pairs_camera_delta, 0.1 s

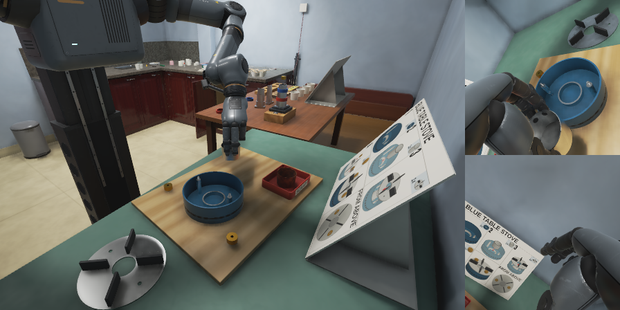R 68 -356 379, 1 88 47, 83 26 -50, 96, tips 17 -13 122, 29 106 123, 6 107 125, -18 107 121. L -6 -27 666, 1 87 49, -4 -49 87, 48, tips 16 -13 124, 26 -77 125, 6 -77 124, -14 -42 57. Camera 424, -1 -88 -47

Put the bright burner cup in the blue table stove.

R: position x=+0 y=+0 z=+0 | L: position x=-22 y=+25 z=-45 rotation rx=-0.7 ry=-0.2 rz=-0.5 grip=-14 thumb thumb_x=+1 thumb_y=-11 thumb_z=-1 index index_x=+0 index_y=+5 index_z=+0 middle middle_x=+0 middle_y=+6 middle_z=-1 ring ring_x=+0 ring_y=+1 ring_z=+0
